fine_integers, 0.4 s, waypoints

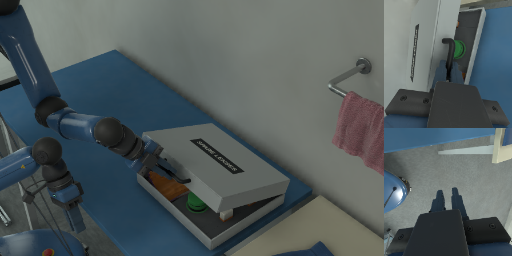R 424 -201 104, 34 -25 -91, 72 -55 42, 18. L 633 -16 175, 65 25 -72, -48 -61 -64, 12. Base. Camera 926 -1102 1198, -16 77 -61, 98 21 0
42369,-20065,10385,24557,12233,2799,1791,63308,-1603,17542,-23174,9790,-7279,1188,0,0,0

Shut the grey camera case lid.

42399,-20070,10365,24558,12234,2795,1791,62398,-2762,13659,-24172,10048,-7043,840,4,-9,-1
